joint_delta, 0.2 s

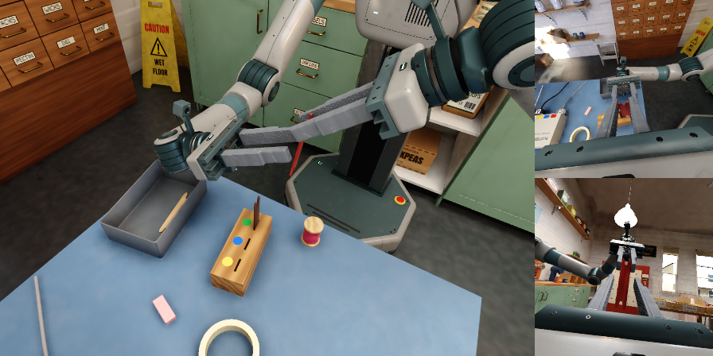R joints 45 2 -10 53 -56 90 -82, 696 16 260, -16 89 42, 98 17 0, 46. L joints 68 28 -43 91 91 -80 154, 693 38 304, 14 -75 -65, -98 -18 0, 24. Torso joints 654. Camera 1049 198 587, -59 -37 -72, -56 82 5

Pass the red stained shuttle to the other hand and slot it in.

R514528510470517534498500 L505491495479495499491476
